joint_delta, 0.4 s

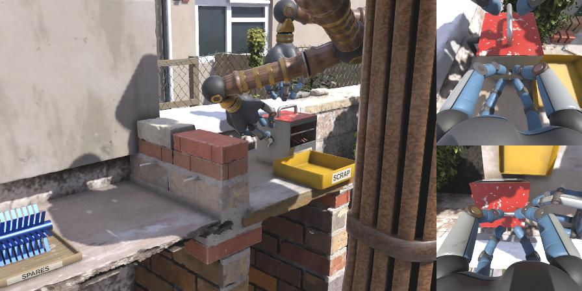R joints 45 76 -90 115 77 -96 10, 607 -151 241, 0 0 -100, 51 86 0, 40, tips 0 -30 178, 30 0 179, 0 30 178, -30 0 179. L joints -68 70 118 114 -16 -112 6, 583 -55 137, 21 -80 -56, -59 -56 58, 28, tips 0 24 179, 23 0 179, 0 -24 179, -23 0 179. Torso joints 394. Base. Camera -693 857 488, 84 -48 -25, -50 -87 -1

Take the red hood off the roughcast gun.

R502500501501501501499500t500500500i500500500m500500500r500500500 L523486527476532480481501t500500500i500500500m500500500r500500500 B500500500
